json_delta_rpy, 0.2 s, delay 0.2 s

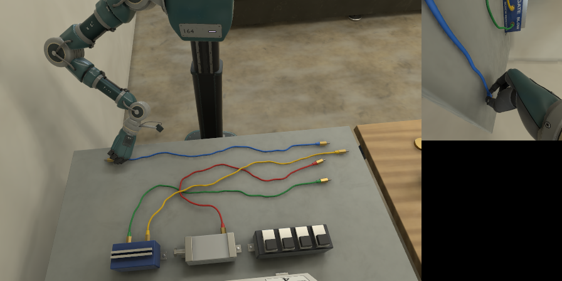R 394 -310 13, 12 -68 -73, 99 16 2, 0, tips 15 38 124, 15 60 126, 6 43 69, -10 40 61, -21 39 55. Base. Camera 843 141 910, -53 -8 -85, -10 99 -4

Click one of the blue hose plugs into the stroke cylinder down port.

{"arm": {"position": {"x": 0.8, "y": 0.6, "z": 8.3}, "thumb": {"thumb_x": 0.0, "thumb_y": 3.3, "thumb_z": -1.2}, "index": {"index_x": 1.0, "index_y": -3.2, "index_z": -1.2}, "middle": {"middle_x": 0.0, "middle_y": 0.1, "middle_z": -1.8}, "little": {"little_x": -0.4, "little_y": 1.2, "little_z": -1.0}}}
